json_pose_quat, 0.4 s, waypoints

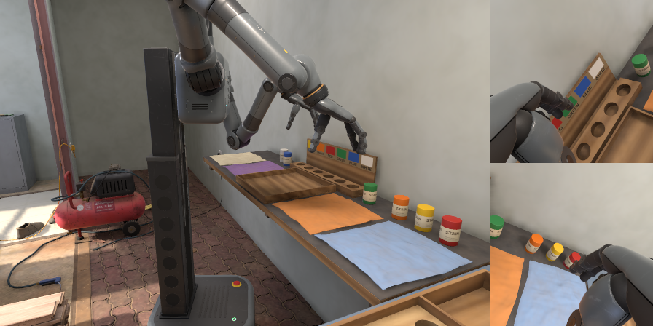R 446 -416 1055, 0 0 -100, 100 0 0, 96, tips 17 -13 122, 29 106 123, 6 107 125, -18 107 121. L 439 54 1050, 0 0 -100, -100 0 0, 96, tips 17 13 122, 29 -106 123, 6 -107 125, -18 -107 121. Base. Camera 224 -1204 1218, -2 97 -25, 100 2 -1
{"right": {"position": [0.446, -0.416, 1.055], "rotation": [0.001, -0.707, -0.707, 0.001], "gripper": 0.096, "thumb": [0.017, -0.013, 0.122], "index": [0.029, 0.106, 0.123], "middle": [0.006, 0.107, 0.125], "ring": [-0.018, 0.107, 0.121]}, "left": {"position": [0.439, 0.054, 1.050], "rotation": [0.001, 0.707, -0.707, -0.002], "gripper": 0.096, "thumb": [0.017, 0.013, 0.122], "index": [0.029, -0.106, 0.123], "middle": [0.006, -0.107, 0.125], "ring": [-0.018, -0.107, 0.121]}, "base": [0.000, 0.000, 0.000]}

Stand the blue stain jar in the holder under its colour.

{"right": {"position": [0.442, -0.416, 1.056], "rotation": [0.000, -0.707, -0.707, -0.001]}, "left": {"position": [0.435, 0.054, 1.051], "rotation": [0.000, 0.707, -0.707, 0.000]}, "base": [0.036, 0.000, 0.000]}
